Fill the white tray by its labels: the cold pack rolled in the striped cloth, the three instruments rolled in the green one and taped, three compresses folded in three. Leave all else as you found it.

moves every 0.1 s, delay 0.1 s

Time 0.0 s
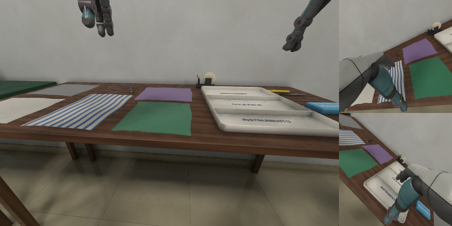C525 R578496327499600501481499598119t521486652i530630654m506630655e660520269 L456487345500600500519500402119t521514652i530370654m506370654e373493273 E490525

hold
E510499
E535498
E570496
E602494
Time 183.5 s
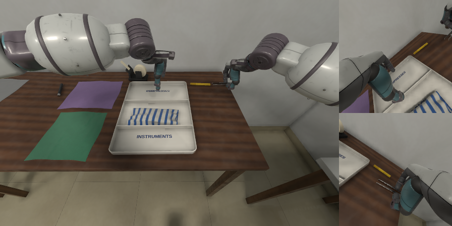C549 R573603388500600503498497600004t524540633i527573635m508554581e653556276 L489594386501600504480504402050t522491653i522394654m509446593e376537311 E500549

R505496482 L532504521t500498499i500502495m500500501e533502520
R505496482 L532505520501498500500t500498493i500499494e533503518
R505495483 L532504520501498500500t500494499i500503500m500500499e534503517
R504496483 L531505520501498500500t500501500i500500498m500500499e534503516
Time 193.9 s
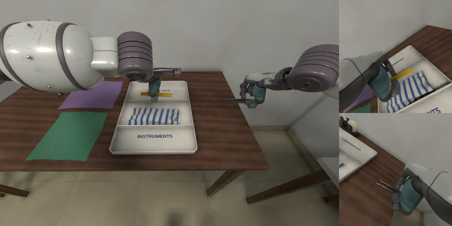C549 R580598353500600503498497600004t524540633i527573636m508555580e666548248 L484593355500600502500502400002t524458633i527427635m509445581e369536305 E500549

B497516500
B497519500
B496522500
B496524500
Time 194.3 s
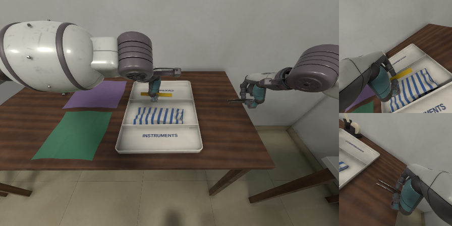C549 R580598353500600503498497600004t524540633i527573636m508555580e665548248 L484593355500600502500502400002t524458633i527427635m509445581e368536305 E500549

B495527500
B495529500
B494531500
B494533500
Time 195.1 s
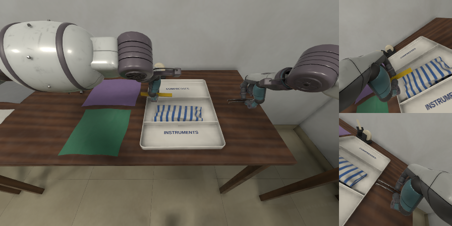C549 R580598353500600503498497600004t524540633i527573636m508555580e665548248 L484593355500600502500502400002t524458633i527427635m509445581e367536305 E500549

B493540500
B493541500
B493542500
B493542500
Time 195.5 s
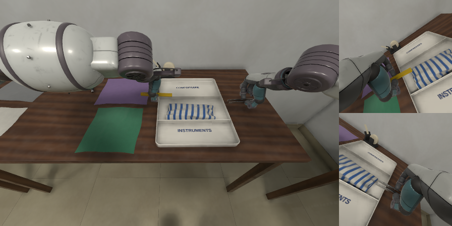C549 R580598353500600503498497600004t524540633i527573636m508555580e667548248 L484593355500600502500502400002t524458633i527427635m509445581e369536305 E500549

B493542500
Lt501497499i500503499 B492542500
B492541501
B493541501
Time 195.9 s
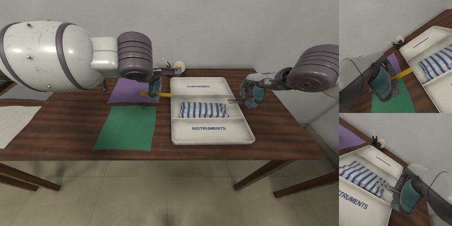C549 R580598353500600503498497600004t524540633i527573636m508555580e667548248 L484593355500600502500502400002t524458633i527427635m509445581e369536305 E500549

B493540500
B493540500
B493538500
B494537500
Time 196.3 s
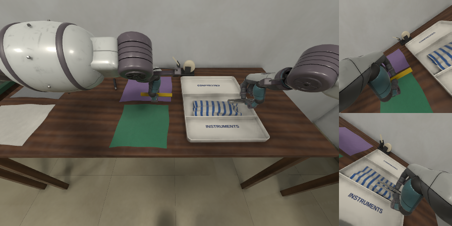C549 R580598353500600503498497600004t524540633i527573636m508555580e665548247 L484593355500600502500502400002t525458633i527427635m509445581e367536305 E500549

B494535500
B494534500
B494532500
B495529500
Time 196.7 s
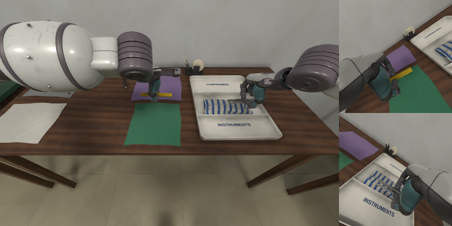C549 R580598353500600503498497600004t524540633i527573636m508555580e667548248 L484593355500600502500502400002t525458633i527427635m509445581e369536305 E500549

B495527500
B496525500
Rt502504499i501496498 B496522500
B496519501
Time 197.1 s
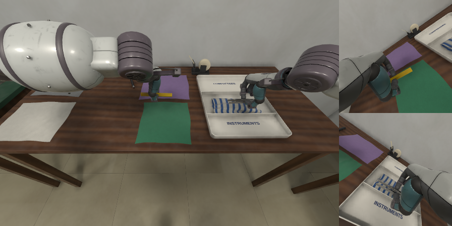C549 R580598353500600503498497600004t524540633i527573636m508555580e667548248 L484593355500600502500502400002t525458633i527427635m509445581e369536305 E500549

B497517501
B498514500
B498511499
B498508500
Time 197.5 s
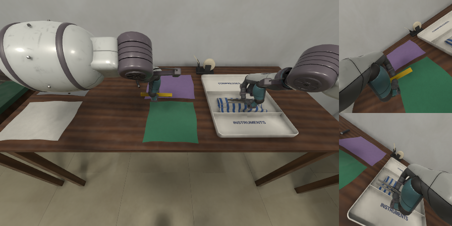C549 R580598353500600503498497600004t525540634i527573636m508555580e667548248 L484593355500600502500502400002t525458633i527427635m509445581e369536305 E500549

B499505500
hold
hold
hold
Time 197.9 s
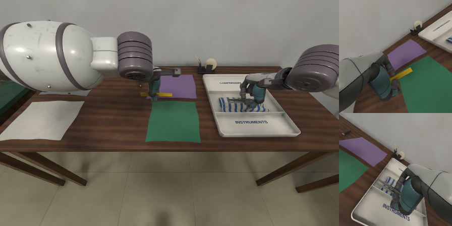C549 R580598353500600503498497600004t525540634i527573636m508555580e667548248 L484593355500600502500502400002t525458633i527427635m509445581e369536305 E500549

L505503497
L509507493
L515514489
L519519488500499500500
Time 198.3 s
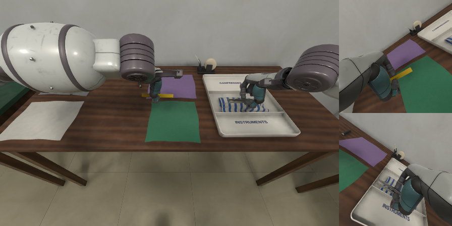C549 R580598353500600503498497600004t525540634i527573636m508555580e667548248 L485594353500600502500502400002t525458633i527427635m509445581e371537306 E500549

L520523487
L520524486500499500500e519512513
L518526486501499500500e519513512
L516527488e519515511
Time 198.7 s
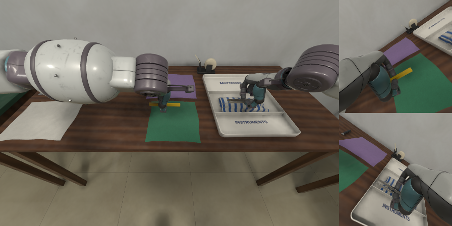C549 R580598353500600503498498600004t525540634i527573636m508555581e667548248 L493603348500600502502502400002t525458633i527427635m509445581e378542311 E500549

L514530489500499500500e516519509
L511530491e515518507
L508531492e511519504
L506533493e509521502
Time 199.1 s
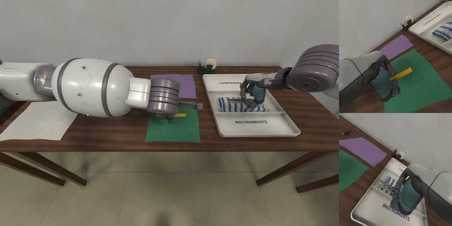C549 R580598353500600503498497600004t525540634i527573636m508555580e667548248 L499615344500600502503502400002t525458633i527427635m509445581e384549315 E500549

L504532495e507521500
L502530498e505518499
L501524499e503513499
L500516500
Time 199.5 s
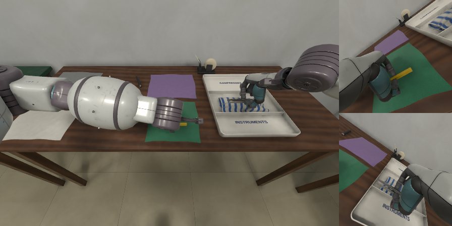C549 R580598353500600503498497600004t525540634i527573636m508555580e667548248 L501628342500600502503502400002t525458633i527427635m509445581e387557316 E500549

L500509500
hold
hold
hold
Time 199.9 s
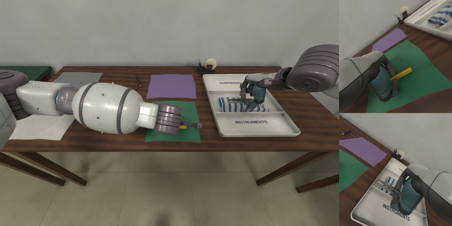C549 R580598353500600503498497600004t525540634i527573636m508555580e667548248 L501633342500600502503502400002t525458633i527427635m509445581e387559316 E500549

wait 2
Lt500499500i500502499
Lt500499500i500501500
Lt500501500i500499500
hold
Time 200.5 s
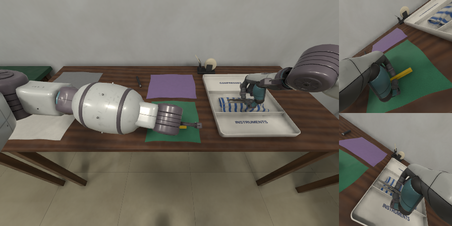C549 R580598353500600503498497600004t525540634i527573636m508555580e667548248 L501633342500600503503503400002t524458633i527427635m509445581e387559316 E500549

Lt500502500i500498500
hold
Lt500503500i499497500
Lt500501500m500501504
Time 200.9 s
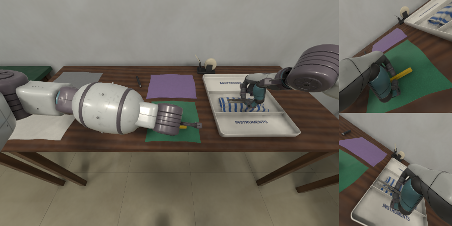C549 R580598353500600503498497600004t525540634i527573636m508555580e667548248 L501633342500600502503502400005t524460633i527425635m509445581e387559316 E500549

Lt500501500i500498500m500501507
Li500499500m500500507
Lt500503500i500497500m500500507
Lt500505500i499495500m500500505
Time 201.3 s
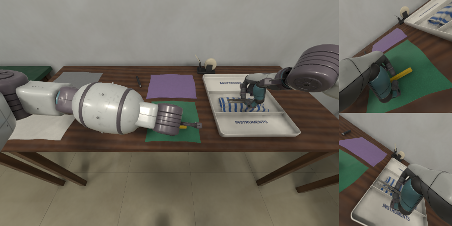C549 R580598353500600503498497600004t525540634i527573636m508555580e667548248 L501633342500600503503502400007t524461633i526423635m509446587e387559316 E500549

Lt500504500
Lm500500502
hold
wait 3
L500491500
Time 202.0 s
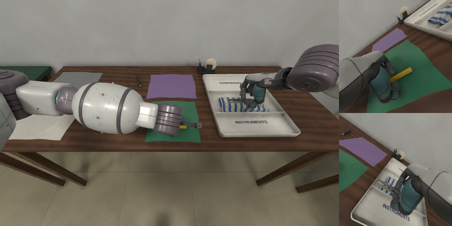C549 R580598353500600503498497600004t525540634i527573636m508555581e667548248 L501633342500600502503502400013t524465633i526418635m509446593e387559316 E500549

L500482500
L498472503500503500500e495480500
L496468507500507500500
L489465521500510500500
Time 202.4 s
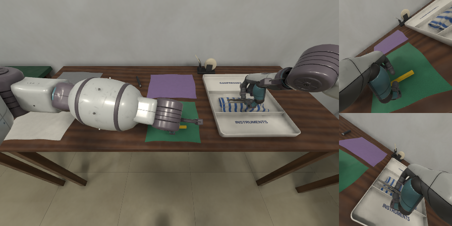C549 R580598353500600503498497600004t525540634i527573636m508555581e667548248 L501626342500600503501503400013t524465633i526418635m509446593e386556316 E500549

L482468532500513500500e471472484
Rt500504498 L477476540500515500500
L477485541500516499500
L477493541499515499500
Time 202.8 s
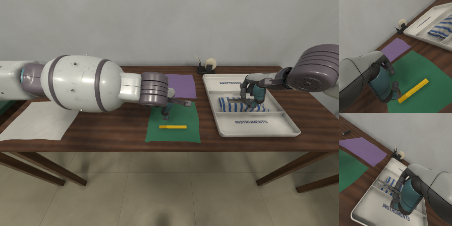C549 R580598353500600503498497600004t525540634i527573636m508555580e667547248 L495613353500600503484503401014t524465633i526418635m509446593e376545310 E500549

L477497540500515499500e479492483
L476499539500515499500e482491485
L476499539500515499500e486492488
L475499539500515499500e490495491
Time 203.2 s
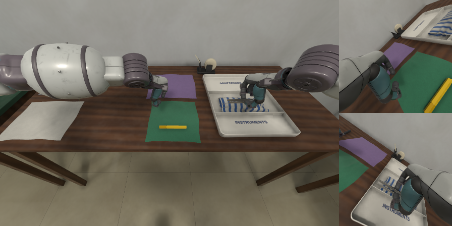C549 R580598353500600503498497600004t524540633i527573636m508555580e667548248 L486612369500600502463502407014t524465633i526418635m509446593e367541303 E500549

L474499540500515499500e492495493
L473500540500515499500e496496496
L474499541501515499500
L475499541501515500500
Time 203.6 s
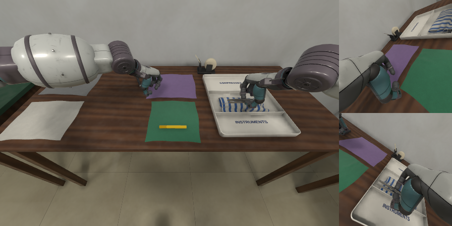C549 R580598353500600503498497600004t524540633i527573636m508555581e667548248 L475611386501600501444502417014t524465633i526418635m509446593e364539301 E500549

L475501540500515500500
L475500540500515500500
L474500540501515500500
L475500540501515500500e516513513
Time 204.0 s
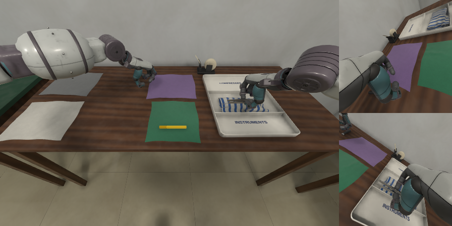C549 R580598353500600503498497600004t524540633i527573636m508555580e667548248 L464611402502600501428502431014t524465633i526418635m509446593e366541303 E500549

L476500540500515500500e522513517
L477504540500515500500e527515519
L478510539501514500500t500501500e532518521
L479518537501513500500e537518522
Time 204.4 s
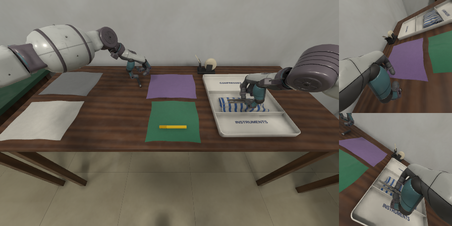C549 R580598353500600503498497600004t524540633i527573636m508555580e667548248 L455611417502600501416502446014t524465633i526418635m509446593e375547309 E500549

L480521534501512501500
L485519527501509501500
L490514518501506501500
L494507509
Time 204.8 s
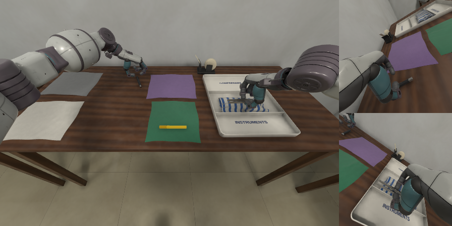C549 R580598353500600503498497600004t524540633i527573636m508555580e667548248 L446619432503600500407503463014t524466633i526418635m509446593e391555318 E500549

L497502503
L499500500500500501500
hold
hold
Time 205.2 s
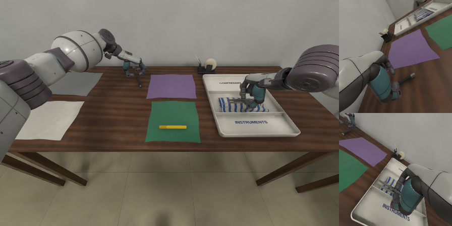C549 R580598353500600503498497600004t524540633i527573636m508555580e667548248 L444621435503600501406503466014t524466633i526418635m509446593e395556321 E500549

L501503501
L501506501
L501510500
L501514500
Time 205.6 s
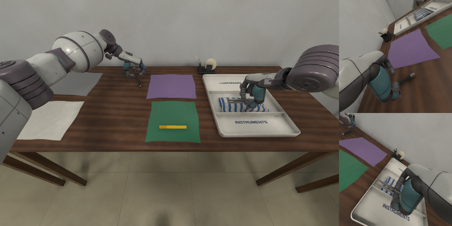C549 R580598353500600503498497600004t524540633i527573636m508555580e667548248 L445622435503600501406503466014t524466633i526418635m509446593e396556321 E500549

L501516501
L500517501
L500517500
L500516500
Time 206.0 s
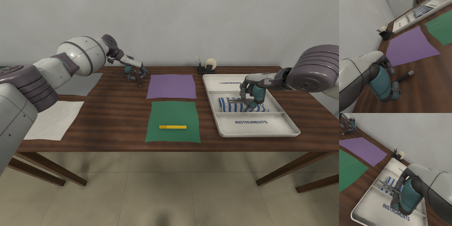C549 R580598353500600503498497600004t524540633i527573636m508555580e667548248 L445628435503600501406503466014t524466633i526418635m509446593e398560321 E500549

L500512500
L500508500
hold
hold
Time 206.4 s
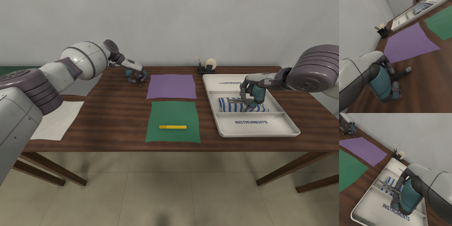C549 R580598353500600503498497600004t524540633i527573636m508555580e667548248 L445634435503600501406503466014t524466633i526418635m509446593e399563321 E500549

L500501500
hold
Lt500499500i500502500
Lt500495500i501505500
hold
L500501500i501505500
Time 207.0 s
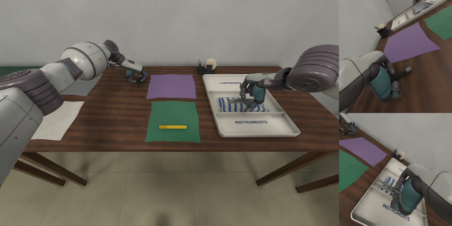C549 R580598353500600503498497600004t524540633i527573636m508555580e667548248 L445634435503600501406503466010t524464633i526421635m509446593e399563321 E500549

Li500505500
Lt500499500
Lt500498500i500504500
Lt500497500i501504500
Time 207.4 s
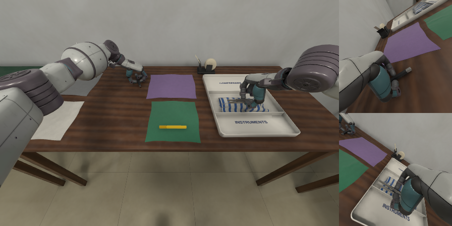C549 R580598353500600503498497600004t524540633i527573636m508555580e667548248 L445634435503600501406503466005t524461633i527426635m509446593e399563321 E500549

Lt500496500i501504500
Lt500500499i500501500
Lt500498499i500502499m500500497
Lm500501496
Lt500496499i500503499
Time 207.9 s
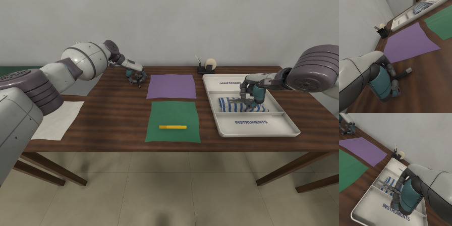C549 R580598353500600503498497600004t524540633i527573636m508555581e667548248 L445634435503600501406503466003t524460633i527428635m509446591e399563321 E500549

Lm500500496
Lm500500496
Lt501496499m500500496
Lm500500496
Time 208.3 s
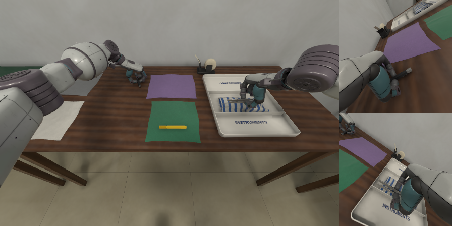C549 R580598353500600503498497600004t524540633i527573636m508555580e667548248 L445634435503600501406503466002t524459633i527428635m509446586e399563321 E500549

L500500500
L500497500m500499497e498495501
L500493500
L500490500
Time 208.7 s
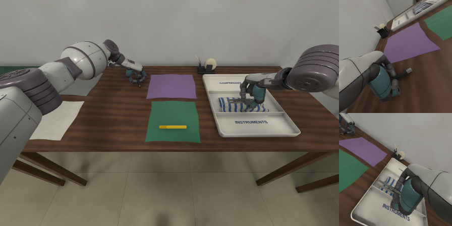C549 R580598353500600503498497600004t524540633i527573636m508555580e667548248 L445634435503600501406503466002t524459633i527428635m509446583e399562321 E500549

L500489500t500497499i501504499m500499499
L500490500
L500489500
L502486498t500496499
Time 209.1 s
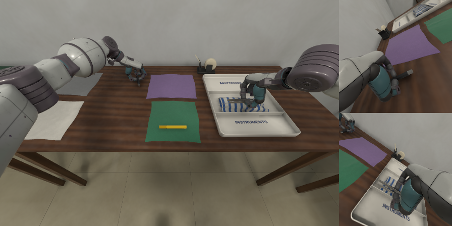C549 R580598353500600503498497600004t524540633i527573636m508555580e667548248 L445629435502600501406503466001t524458633i527429636m509444581e398560321 E500549

L503480494i500504498
L505474489
L507471486500499500500e477483491
L511479482499494501500e474483489
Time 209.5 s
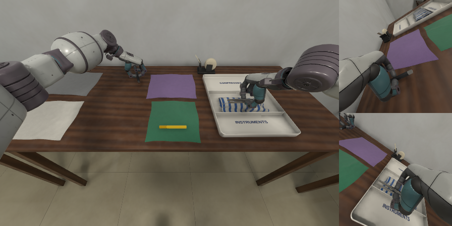C549 R580598353500600503498497600004t524540633i527573636m508555580e667547248 L447620432502600501406503465000t524458633i527429636m509444581e393556319 E500549

L513489478498488501500e470485485
L516495475498485501500
L516496474498485501500
L518496473498485501500
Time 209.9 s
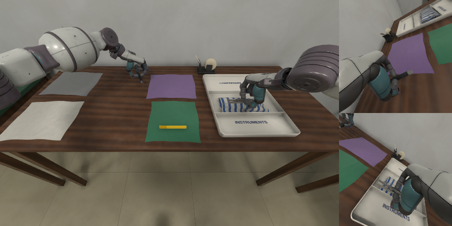C549 R580598353500600503498497600004t524540633i527573636m508555580e667548248 L452616423500600499413500450000t524458633i527429636m509444581e381550313 E500549

L519496472498485501500
L520496471498485501500e486479492
L521497469497485501500
L521497468497485501500
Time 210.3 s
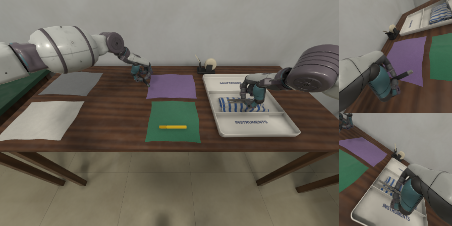C549 R580598353500600502498498600004t524540633i527573636m508555580e667547248 L460614411498600497426497433000t524458633i527429636m509444581e373542308 E500549

L523497468498485502500
L523498468498485502500
L523498467498485502500
L523498466497485501500e501487500
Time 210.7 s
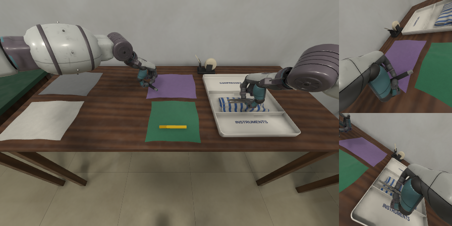C549 R580597353500600503498497600004t524540633i527573636m508555580e667547248 L470613398497600493442493419000t524458633i527429636m509444581e371535306 E500549

L523498465497485501500e505488503
L523499465498485502500e506491504
L523501464498485502500e510495507
L523499465498485502500e511495508
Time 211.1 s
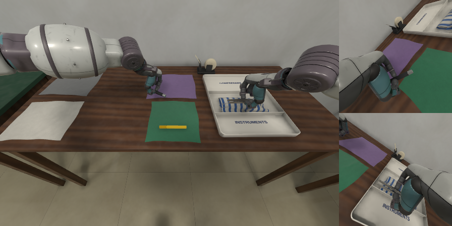C549 R580598353500600503498497600004t524540633i527573636m508555580e667548248 L479613383497599490461490409000t524458633i527429636m509444581e372531307 E500549

L523500465497485502500e514495510
L522501465496486502500e516496511
L521504465495487502500e518497512
L521511463494488501500
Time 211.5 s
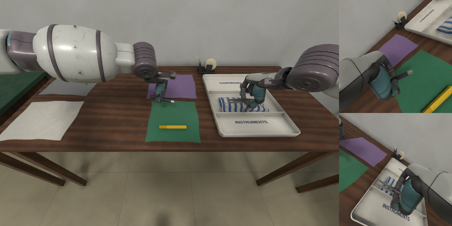C549 R580598353500600503498497600004t524540633i527573636m508555580e667548248 L489613368498599485481485403000t524458633i527429636m509444581e377529311 E500549

L521517463494489501500
L519521464494490501500
L518521468495492501500e519508512
L514518474496493501500e517507510
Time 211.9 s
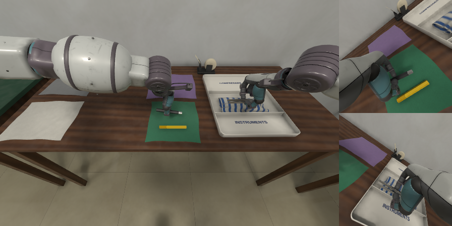C549 R580598353500600503498497600004t524540633i527573636m508555580e667548248 L496619355500598478495478403000t524458633i527429636m509444581e384533315 E500549

L510512482497495501500
L505505490
hold
L500500500
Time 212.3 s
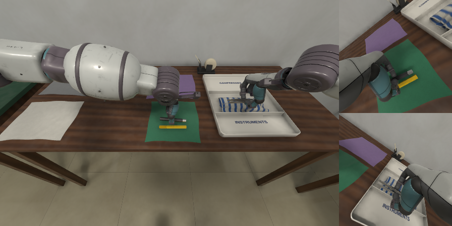C549 R580598353500600503498497600004t524540633i527573636m508555580e667548248 L501624346501597474502474403000t524458633i527429636m509444581e389535318 E500549

hold
L500501500
L500502499500499500500
L500505499
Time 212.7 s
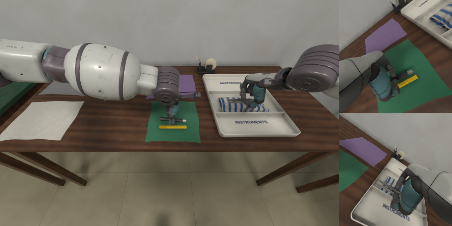C549 R580598353500600503498497600004t524540633i527573636m508555580e667548248 L501624346500597474502474403000t524458633i527429636m509444581e389535319 E500549

L500508499500498500500
L500510499500498500500
L500511499500497500500
L500511498
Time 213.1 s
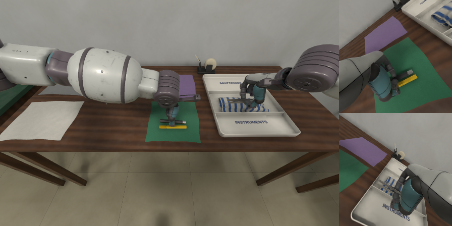C549 R580598353500600503498497600004t524540633i527573636m508555580e667548248 L501627346501597474505474404000t524458633i527429636m509444581e390537319 E500549

L500509498500498500500
L500506499
L500503500
hold
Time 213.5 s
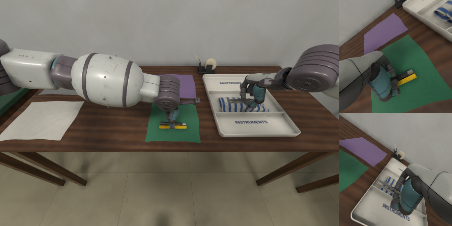C549 R580598353500600503498497600004t524540633i527573636m508555581e667548248 L501631345502597474507474404000t524458633i527429636m509444581e390540319 E500549

hold
Lt501499500i501502499
Lt501500500i500501500
Lt500501500i500499500
hold
